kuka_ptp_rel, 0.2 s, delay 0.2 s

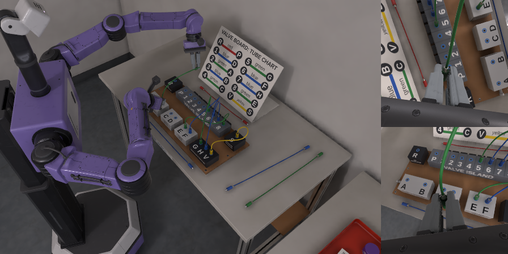R joints 97 37 87 123 45 61 32, 466 51 1042, 47 55 -69, 77 -64 0, 11. L joints 106 26 64 41 102 104 -116, 665 235 1043, -2 -37 -93, -100 7 0, 11. Torso joints 755. Base. Camera 369 -963 2045, 14 64 -76, 97 -23 -2

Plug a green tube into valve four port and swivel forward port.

R: PTP_REL {A1 -0.75, A2 -1.87, A3 -0.51, A4 0.72, A5 -7.62, A6 2.19, A7 6.94}
R: GRIP(0.0)
L: PTP_REL {A1 -1.56, A2 3.15, A3 3.23, A4 3.19, A5 3.40, A6 -3.91, A7 4.45}
L: GRIP(0.5)
